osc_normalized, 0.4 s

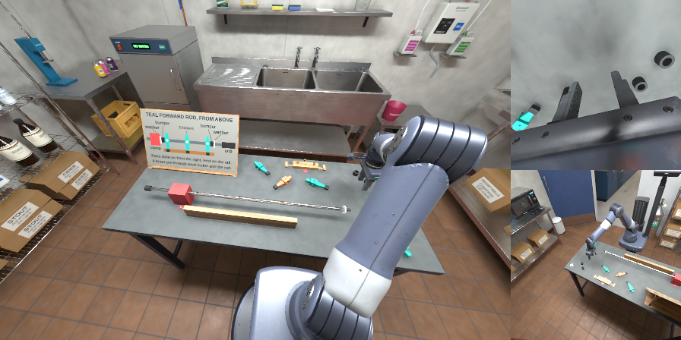R 537 -240 932, 0 -12 -99, 100 1 0, 46. Base. Head 8 48. Camera 19 164 1526, 66 9 -74, 14 -99 0

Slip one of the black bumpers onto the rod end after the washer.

[0.359, -0.243, -0.104, -0.677, -0.008, -0.002, 0.17, 0.000, 0.000, 0.000, 0.000, 0.000]
